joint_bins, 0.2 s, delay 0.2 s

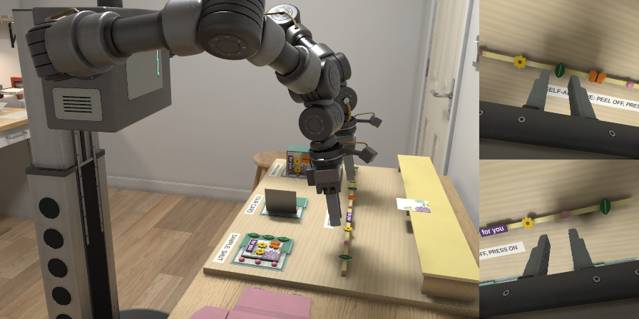R joints 102 16 -127 85 -54 4 -17, 622 -181 82, 20 -1 -98, -5 -100 0, 28. L joints 99 6 -128 70 -52 9 -25, 661 125 74, 21 -1 -98, -6 -100 0, 28. Torso joints 730. Base. Camera 603 -1050 474, -20 93 -30, 98 21 0

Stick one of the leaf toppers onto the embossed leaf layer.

122 139 137 122 122 126 112 65 128 128 128 127 128 128 128 64 128 128 128 128
